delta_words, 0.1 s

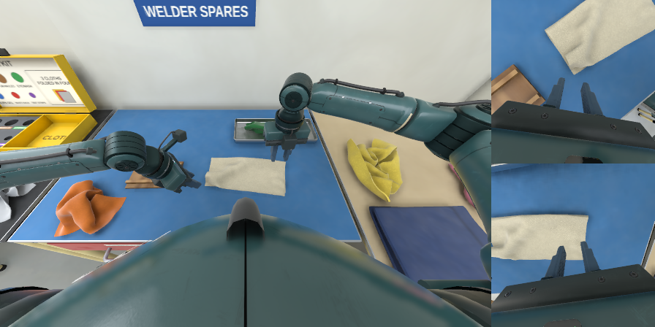R 106 387 334, -1 100 0, 100 1 10, 30. L -158 417 268, 32 91 27, 65 0 -76, 32. Base. Head 0 52. Camera 1279, 0 78 62, 100 0 0

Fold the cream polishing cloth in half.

R right 8 down 10 near 4 cw 3 open 3 L left 20 up 21 near 7 tipnear 5 ccw 1 tipleft 5 B500500500
